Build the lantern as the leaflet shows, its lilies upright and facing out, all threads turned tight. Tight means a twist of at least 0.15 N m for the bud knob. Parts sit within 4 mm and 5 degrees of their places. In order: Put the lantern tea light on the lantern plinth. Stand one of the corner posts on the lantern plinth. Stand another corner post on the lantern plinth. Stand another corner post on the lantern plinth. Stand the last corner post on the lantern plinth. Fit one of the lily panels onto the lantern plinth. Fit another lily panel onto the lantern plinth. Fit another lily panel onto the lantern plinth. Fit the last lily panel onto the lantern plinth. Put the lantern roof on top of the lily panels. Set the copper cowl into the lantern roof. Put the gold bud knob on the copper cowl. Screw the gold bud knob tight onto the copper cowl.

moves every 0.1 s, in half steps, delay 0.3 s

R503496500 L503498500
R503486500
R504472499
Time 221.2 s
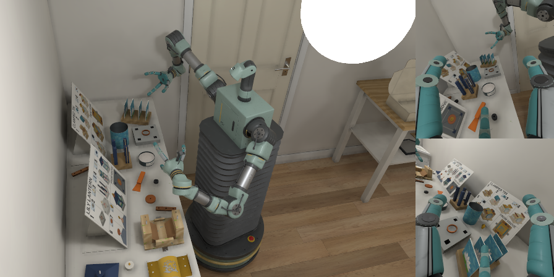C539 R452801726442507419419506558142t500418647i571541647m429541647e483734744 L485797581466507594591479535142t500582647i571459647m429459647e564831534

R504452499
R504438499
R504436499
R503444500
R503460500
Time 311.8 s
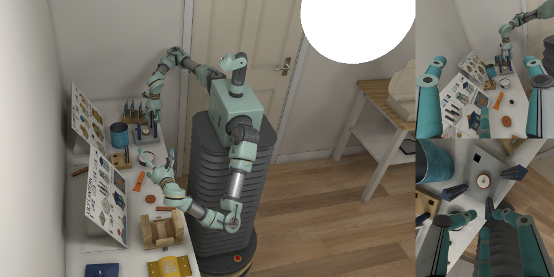C539 R458821676494600499596507528034t500475646i522513646m479513646e484758744 L474773544457507590587478543142t500582647i571459647m429459647e556810498

R413498354487498515500
R417506352492498494500
R420510349501498472500
R429514358508500456500
R441516368513500449500
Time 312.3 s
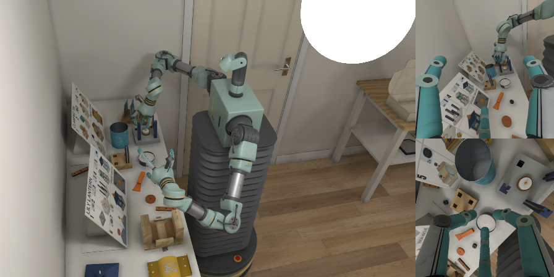C539 R442817652469595494591532527034t500475646i522513646m478513646e469757728 L474773544457507590587478543142t500582647i571459647m429459647e556810498

R456518393511500456500
R472520421508500470500
R484516452502500484500
R492512474
hold
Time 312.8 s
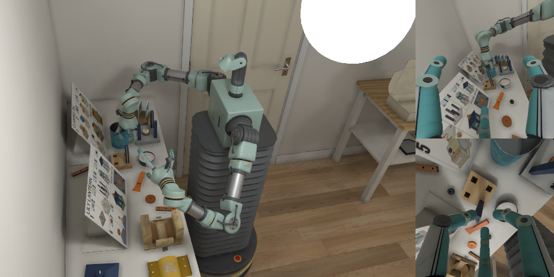C539 R430821626496600500596504528035t500475646i522513646m478513646e453758697 L474773543457507590587478543142t500582647i571459647m429459647e556810498

hold
hold
R500498500
hold
hold
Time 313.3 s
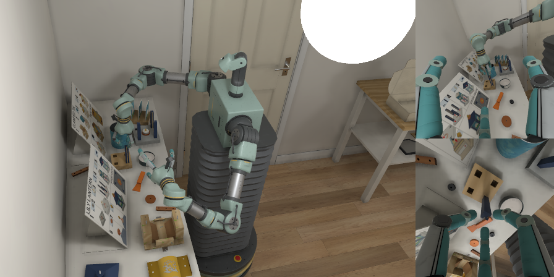C539 R429823622500600500596500528035t500475646i522513646m478513646e452759688 L474773544457507590587478543142t500582647i571459647m429459647e556810498

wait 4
R501498504
hold
hold
R503502506500498500500
R504506507
R504516507500496500500
R504528504500498500500
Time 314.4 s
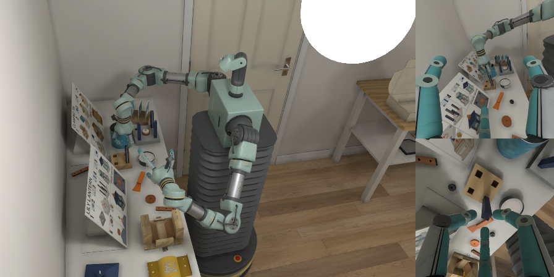C539 R428823622500600500596500528035t500475646i522513646m478513646e452759688 L474773544457507590587478543142t500582647i571459647m429459647e556810498

R503546503
R503562503
R503580503
R501592501t500499500
R503592503t500503499i496498498m504497498
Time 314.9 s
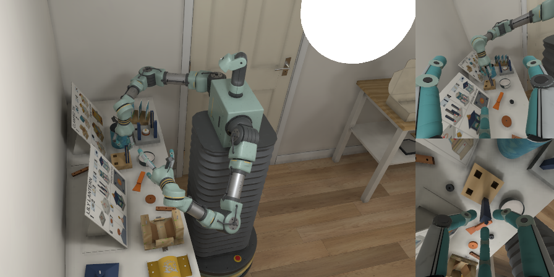C539 R429827622500600500595500530035t500475646i522513646m478513646e452762689 L474773544457507590587478543142t500582647i571459647m429459647e556810498

R503584503t500501500i499499500m501499500
R503564503t500503499i495497498m505497498
R503546503t500501501i500500501m500500501
R501530501t500503501i498499501m502499501
R501518501
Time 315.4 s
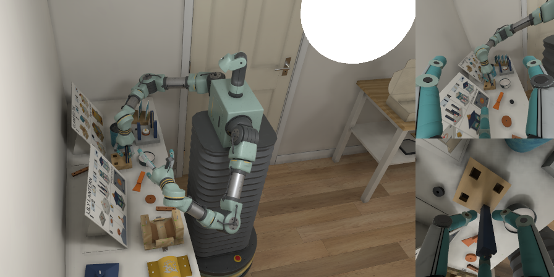C539 R429844622500600500595499530030t500476646i520512645m480511645e453772687 L474773544457507590587478543142t500582647i571459647m429459647e556810498

R501510501t500504501i497498501m503498501
Rt500505500i496498500m504498500
Rt500505500i496498500m504498500
Rt500506500i495497500m501500500
Rt500505500i499500500
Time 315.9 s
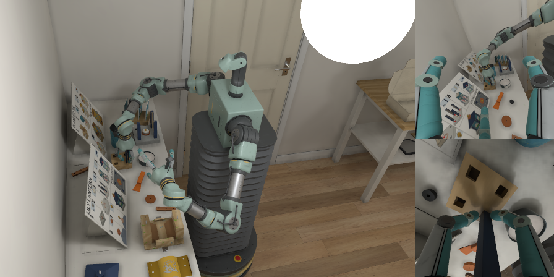C539 R429851622500600500595500530025t500480647i518510647m482510647e454776686 L474773544457507590587478543142t500582647i571459647m429459647e556810498

Rt500505500i500500499
Rt500502499i495498498m504498498
Rt500506496i489494495m511494495
R503494503t500511493i483491491m517491491
R503474503t500513493i482491490m518490490
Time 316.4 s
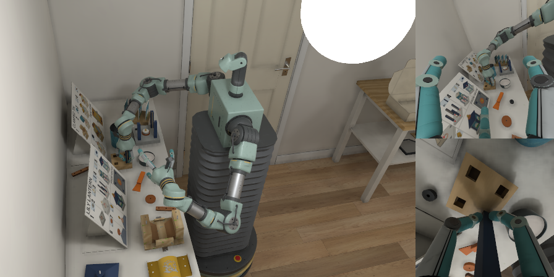C539 R428851622500600500595500530016t500487647i515508647m484509647e454776686 L474773544457507590587478543142t500582647i571459647m429459647e556810498

R503446503t500508496i487495494m513494494
R501404504
R503372509
R502354526501500504500
R504352548500500511500
R508368581497500525500
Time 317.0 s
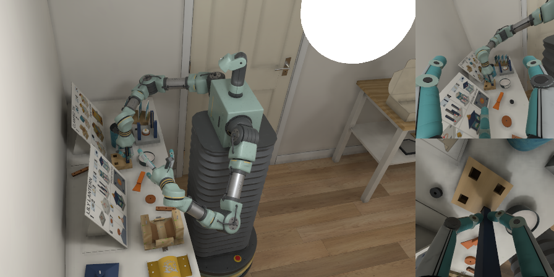C539 R429842622500600500595500530013t500489646i514507646m485508647e453773687 L474773544457507590587478543142t500582647i571459647m429459647e556810498

R510390609491502539500
R511418633487502548500
R510442647489502549500
R510464656495502538500i487496494m514496494
R509484657504504521500
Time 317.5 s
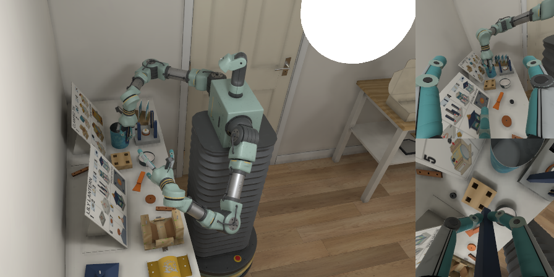C539 R429817634486599498595514529013t500489646i514507646m485508647e455756701 L474773543457507590587478543142t500582647i571459647m429459647e556810498

R506504657508504500500
R505522653509504483500
R503544649507502463500
R502562642504502449500t500508496i485495492m516494492
R501586626501502449500t500509496i483494492m517493491
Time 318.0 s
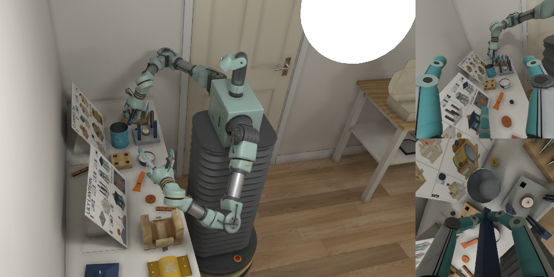C539 R429812664468595497591531527013t500489646i514507646m485508647e471754730 L474773544457507590587478543142t500582647i571459647m429459647e556810498

R500604605502502459500t500510495i482493490m519492490
R502614575502500473500t500506497i486496494m514495493
R503612547
R504590524502500496500
R504566510i485495493m515495493
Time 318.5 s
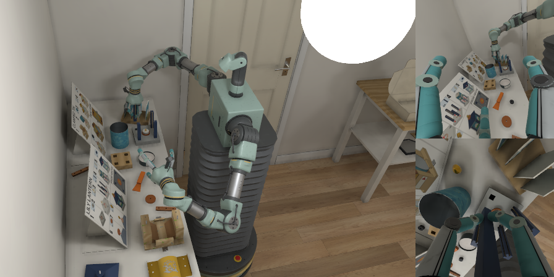C539 R430828689496600500596503527013t500489646i514507646m485508647e480757740 L474773544457507590587478543142t500582647i571459647m429459647e556810498

R503540503i486496493
R503522500
hold
hold
hold
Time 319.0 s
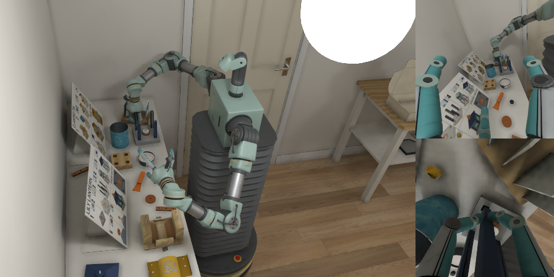C539 R430843694500600501596499527013t500489646i514507647m485508647e480763739 L474773544457507590587478543142t500582647i571459647m429459647e556810498

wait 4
Rt500505498i485496493
hold
R503496497
hold
hold
hold
Rm516495492
hold
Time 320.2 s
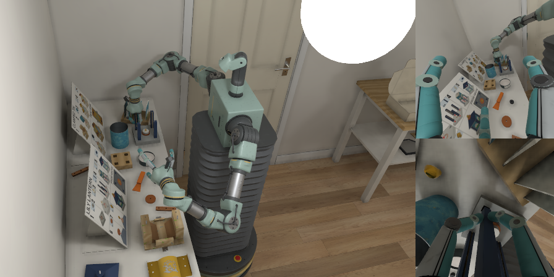C539 R430844693500600501596500527013t500489646i514507647m485508647e480764739 L474773544457507590587478543142t500582647i571459647m429459647e556810498

hold
R501500499499500501500
R501504499497498503500
R501506499
R503508500
R503508500
R503510500
R503512500
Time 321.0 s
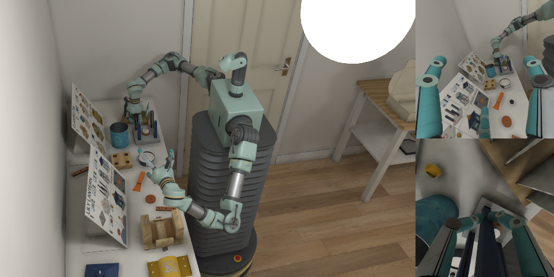C539 R430845693499600500596501527013t500489646i514507647m485508647e480764739 L474773544457507590587478543142t500582647i571459647m429459647e556810498

R503514500
R503516500
R501518499
R501516499
R501512499t500504498i484496493
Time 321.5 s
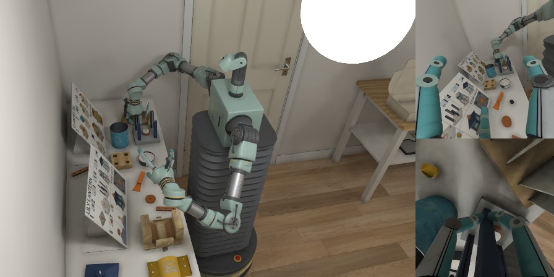C539 R430847693499600499596501527013t500489646i514507647m485508647e480765739 L474773544457507590587478543142t500582647i571459647m429459647e556810498

R503508500
hold
Ri484496492m517496491
Rt500505497i482496491m518495490
Rt500507497i480495490m520494490
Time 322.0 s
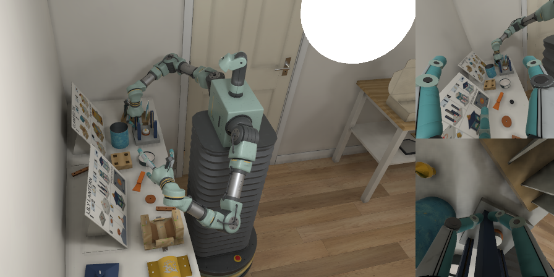C539 R430850693499600499596501527013t500489646i514507647m485508647e480767738 L474773544457507590587478543142t500582647i571459647m429459647e556810498

Rt500508496i479495489m521493489
Rt500506497i485495493m515495492
Rt500502499i495499498m506498498
R503498500t500499500i501500500m499500500
Rt500497500i502501500m498501500
Rt500496500i502502500m497502500
Rt500496500i503503500m497502500
Rt500491501i506505500m494504500
Ri504503500m497502500
Rt500494500
hold
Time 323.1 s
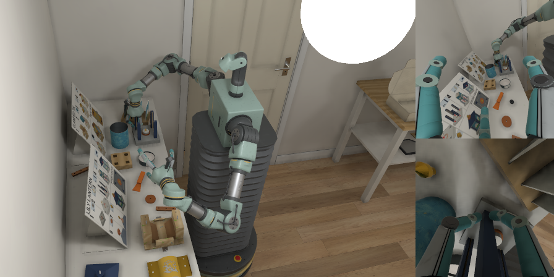C539 R430850693499600499596501527021t500485646i517509647m482510647e480767739 L474773544457507590587478543142t500582647i571459647m429459647e556810498

hold
hold
R503494500
R503476500
R500448500
R500410500
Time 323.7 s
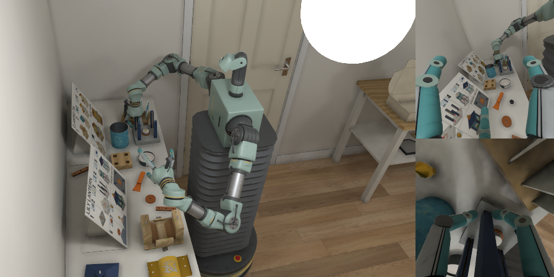C539 R430850693499600499596501527032t500477646i521512647m479512647e480767739 L474773544457507590587478543142t500582647i571459647m429459647e556810498

R503376500t500504500i496498500m504498500
R503354500t500502499i496498498m504498498
R501350504500502503500t500506498i490495496m509495496
R488374531504510513500t500501500i498499499m502499499
R472406563508518526500t500504499i494497498m506497498
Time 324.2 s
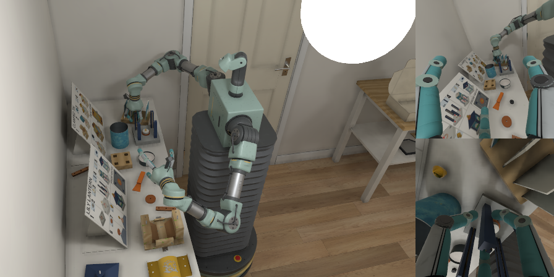C539 R430837693499600499596501527028t500478646i519511647m480511647e481762740 L474773544457507590587478543142t500582647i571459647m429459647e556810498

R454446594509526533500t500508497i489494495m511494495
R443476615508532531500t500510495i486492492m514493493
R436502621501534510500t500507497i487494493e514498512
R436520621493534487500t500493504i503505503m497505503e478498485
R439534607488530473500i504507503m496507504
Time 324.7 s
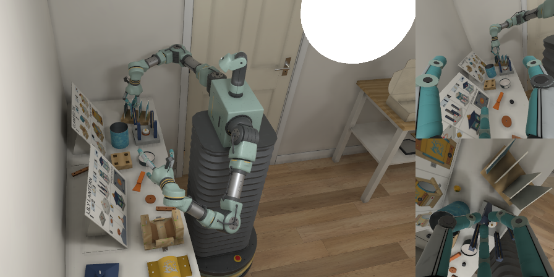C539 R425817703486599503597513518014t500486643i514506644m485506644e486755745 L474773544457507590587478543142t500582647i571459647m429459647e556810498

R448544591488526470500t500492504i504507503m495507504
R463546566492520477500i502503501m498503501
R481542543i501500500m500499500
R492530524i500499500
R500516511
